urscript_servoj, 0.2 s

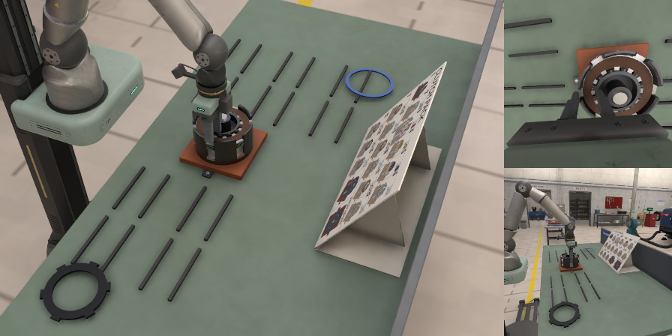R joints 0 18 -5 118 -5 44 -1, 470 -53 107, 0 -8 -100, 1 100 -8, 33. Torso joints 520. Base. Camera 1010 -1057 1178, -28 63 -73, 92 39 -1
servoj([0.0007, 0.3141, -0.0910, 2.0559, -0.0808, 0.7660, -0.0232])
rq_move(179)
set_torso([0.520])
set_base([0.000, 0.000, 0.0000])

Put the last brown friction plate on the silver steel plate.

rq_move(168)
set_base([0.000, 0.000, -0.0001])
